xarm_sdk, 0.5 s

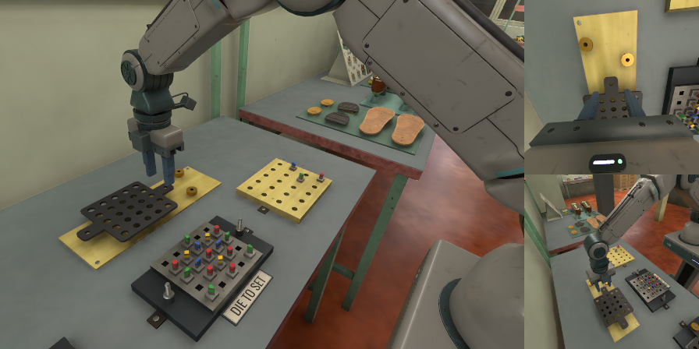R 687 59 75, 0 0 -100, -100 -9 0, 46. Base. Camera 208 360 448, 48 -69 -55, -78 -62 9
arm.set_servo_cartesian([686.5, 59.4, 74.6, 180.0, 0.3, -84.7])
arm.set_gripper_position(355)
base.move(0.0, 0.0, 0.0)

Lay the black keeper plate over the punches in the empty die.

arm.set_servo_cartesian([686.3, 58.6, 42.9, 180.0, 0.3, -84.7])
base.move(-0.1, 0.0, 0.0)
